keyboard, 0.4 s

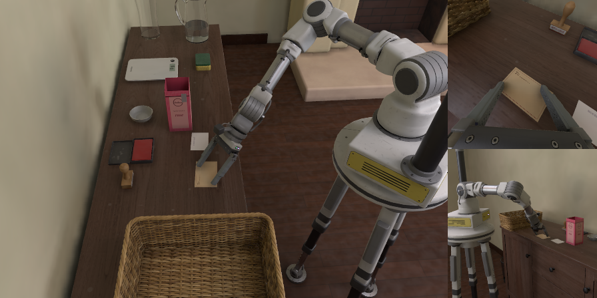R -49 871 792, -55 76 -35, -54 0 84, 80. Camera 1686, 0 70 72, 100 0 0

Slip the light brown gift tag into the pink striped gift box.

> d24 w12 e17
